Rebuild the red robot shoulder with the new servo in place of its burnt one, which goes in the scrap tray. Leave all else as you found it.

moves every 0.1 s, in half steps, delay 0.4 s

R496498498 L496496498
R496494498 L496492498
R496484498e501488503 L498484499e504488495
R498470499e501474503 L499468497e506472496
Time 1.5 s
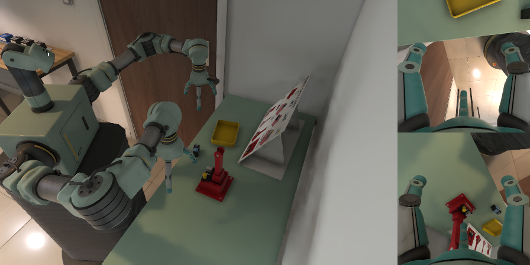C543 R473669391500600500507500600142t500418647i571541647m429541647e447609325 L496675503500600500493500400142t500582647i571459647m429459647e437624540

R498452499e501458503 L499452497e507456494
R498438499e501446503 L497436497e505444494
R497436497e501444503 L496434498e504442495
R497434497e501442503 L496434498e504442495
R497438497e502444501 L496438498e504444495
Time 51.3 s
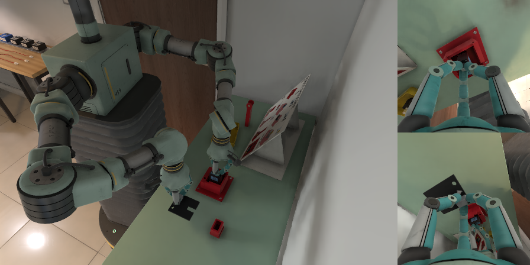C543 R478673368500600500495500600013t500486646i512507647m487507646e427596323 L513692405495599490459489410005t500510646i510495647m492494647e515610479

L493506490518500488500
L495506491515500491500
L494506493511500494500
L496504498509500495500
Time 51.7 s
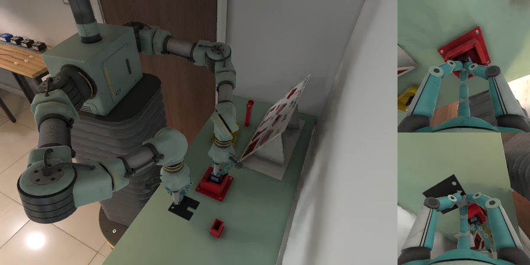C543 R478673368500600500495500600013t500486646i512507647m487507646e427596323 L514692405495600494459492409005t500509646i510494647m491495647e514610475

L497504501
L497506501503500497500
L497508501
L497512501
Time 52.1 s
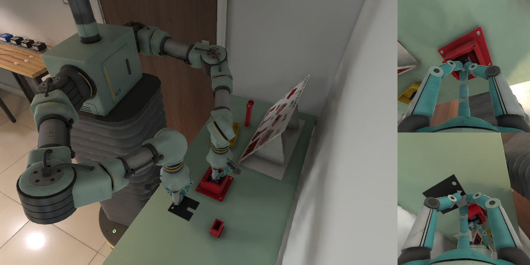C543 R478674368500600500495500600013t500486646i512507647m487507646e427596323 L513694403500600504459503409005t500510646i510494647m491495647e510609468

L497512501
L498510504
hold
hold
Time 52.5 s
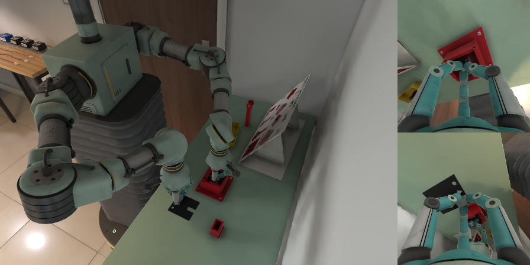C543 R478673368500600500495500600013t500486646i512507647m487507646e427596323 L513695403501600506459506409005t500510646i510494647m491495647e509610466

Lt501495498m513505493
hold
hold
L499498502t500497498i492503496m507503496
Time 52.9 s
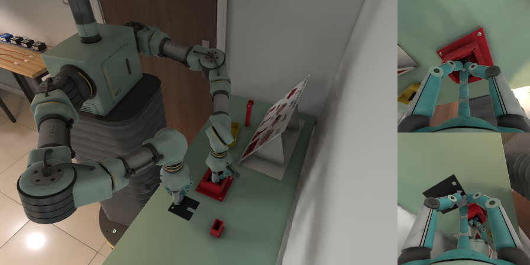C543 R478673368500600500495500600013t500486646i512507647m487507646e427596323 L513697403501600506459506409005t500510646i510494647m491495647e509611465

Lt500499500i499500500m501500500
Lt500501500i501499500m499499500
Rt499507497i496497498m507493496 L498494504t500503500i502499500m498499500
L498482504t500504500i503498500m498498500
L498468504500496500500
R500498511 L500458509500472500500t500501500i502499500m498499500
R501500518 L503458517498442499500t500503500i503498499m496498499
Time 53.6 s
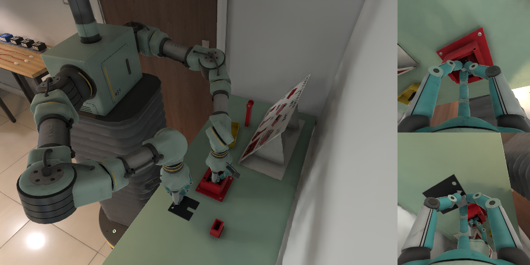C543 R478673368500600500495500600013t500486646i512507647m487507646e427596323 L513697403501600506459506409008t500511646i511494647m490494647e509611465

R505504533500502500500 L508466530498412499500t500506500i505497499m494497499
R509508548 L513476541497394501500i504498500
R514514567 L518482552497386501500
R516518582500502500500 L521488560498384499500
